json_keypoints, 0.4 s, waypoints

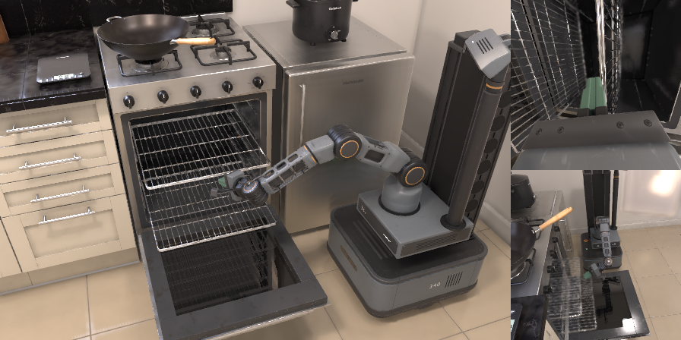R 700 -186 541, 33 -90 -28, 10 -26 96, 0. Camera 1046 1204 1584, -26 -78 -57, -95 32 -1
{"arm": {"points": [661.4, -77.3, 574.5, 699.5, -183.1, 531.3, 701.5, -188.3, 550.5]}}

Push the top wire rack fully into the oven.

{"arm": {"points": [662.7, -129.0, 579.4, 700.2, -234.7, 535.4, 702.3, -240.0, 554.6]}}
